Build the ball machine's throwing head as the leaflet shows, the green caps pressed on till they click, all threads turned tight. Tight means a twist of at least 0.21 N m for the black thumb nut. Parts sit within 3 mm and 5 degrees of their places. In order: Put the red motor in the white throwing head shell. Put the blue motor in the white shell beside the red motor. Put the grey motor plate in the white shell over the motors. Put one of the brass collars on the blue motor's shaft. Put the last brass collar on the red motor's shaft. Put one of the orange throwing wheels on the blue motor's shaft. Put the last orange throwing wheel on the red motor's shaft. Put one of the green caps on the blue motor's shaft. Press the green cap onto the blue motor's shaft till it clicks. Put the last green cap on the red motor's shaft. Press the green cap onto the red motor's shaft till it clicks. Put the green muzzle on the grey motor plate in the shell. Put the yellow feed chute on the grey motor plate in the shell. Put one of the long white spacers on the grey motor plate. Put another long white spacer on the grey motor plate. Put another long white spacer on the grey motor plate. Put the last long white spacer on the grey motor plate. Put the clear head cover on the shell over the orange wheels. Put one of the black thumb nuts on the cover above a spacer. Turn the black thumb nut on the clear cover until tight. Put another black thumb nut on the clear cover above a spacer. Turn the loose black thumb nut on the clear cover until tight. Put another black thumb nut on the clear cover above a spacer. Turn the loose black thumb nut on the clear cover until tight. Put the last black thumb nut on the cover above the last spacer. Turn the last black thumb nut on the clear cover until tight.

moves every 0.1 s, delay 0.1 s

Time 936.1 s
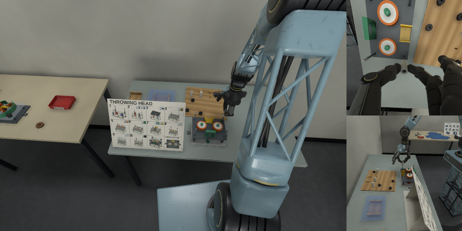C552 R583677403500600502503498600012t500481675i530594677m500516677r470595676e563515335

R500525500
R500520500
R500514500
R500508500
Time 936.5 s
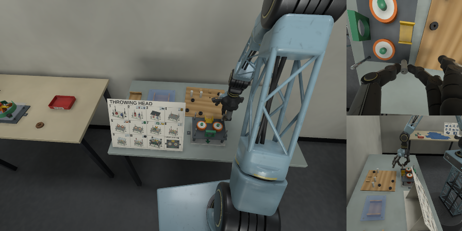C552 R583687402500600502503498600012t500481675i530594677m500516677r470595676e564520342

R500505500
hold
hold
hold
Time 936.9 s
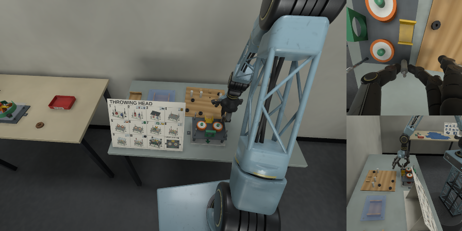C552 R583689403500600502503498600012t500481675i530594677m500516677r470595676e565521343

hold
Rt500505498m500492497
Rt500502499m500497499
Rt500499500m500501500
hold
Rt500499500m500501500
Rt500499500
